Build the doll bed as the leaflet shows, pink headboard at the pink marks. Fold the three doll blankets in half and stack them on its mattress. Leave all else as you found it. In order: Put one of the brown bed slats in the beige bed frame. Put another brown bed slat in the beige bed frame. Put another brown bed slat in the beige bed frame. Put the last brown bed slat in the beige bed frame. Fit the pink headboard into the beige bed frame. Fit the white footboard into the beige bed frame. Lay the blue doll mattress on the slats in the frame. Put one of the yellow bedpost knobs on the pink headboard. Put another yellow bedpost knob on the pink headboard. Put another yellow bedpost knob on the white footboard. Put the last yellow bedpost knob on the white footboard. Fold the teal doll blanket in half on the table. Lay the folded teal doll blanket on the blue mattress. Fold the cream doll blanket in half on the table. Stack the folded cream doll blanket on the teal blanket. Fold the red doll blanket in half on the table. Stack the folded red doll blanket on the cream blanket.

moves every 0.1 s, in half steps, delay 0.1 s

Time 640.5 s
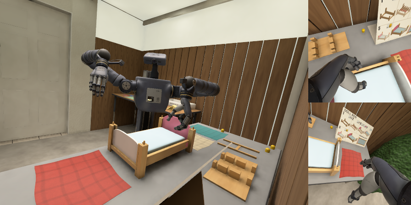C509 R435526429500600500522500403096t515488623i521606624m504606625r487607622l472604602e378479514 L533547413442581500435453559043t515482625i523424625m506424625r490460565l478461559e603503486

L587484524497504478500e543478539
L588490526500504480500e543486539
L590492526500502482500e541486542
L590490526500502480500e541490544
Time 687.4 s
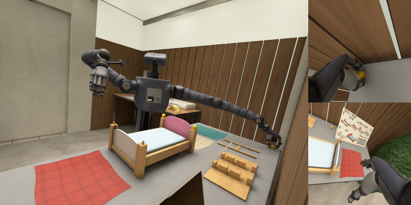C509 R436526429500600500522500403096t515488623i521606624m504606625r487607622l472604602e378479514 L733594486511599496406512532021t515473624i524438626m506438625r490460566l479461559e637533535

Lt500494499i499502499m500501499r500500499
Lt501488497i499504498m499503498r500500497l500500497
Lt501486497i499506498m499506498
Lr500500497
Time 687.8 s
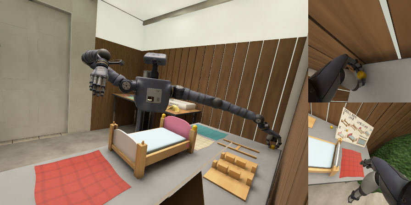C509 R436526429500600500522500403096t515488623i521606624m504606625r487607622l472604602e378479514 L733594486511599496406512532019t515472624i524438625m506438625r491460564l479461558e637533535

Lt501487497i499508498m500506498r500500497l501500498
Lt501490497i499507498m500505498l501499498
Lt501492498i499506499m500504499r500500497l501499498
Lr499500497l500500498
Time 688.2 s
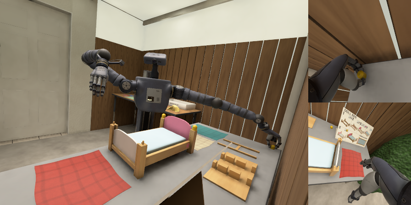C509 R436526429500600500522500403096t515488623i521606624m504606625r487607622l472604602e378479514 L733594486511599496406512532019t515472624i524438626m506438625r491460561l479460555e637533535

L498494500t501491498l500500498
L494480501m500504498r500499498l500500498
L490460503
L487442506
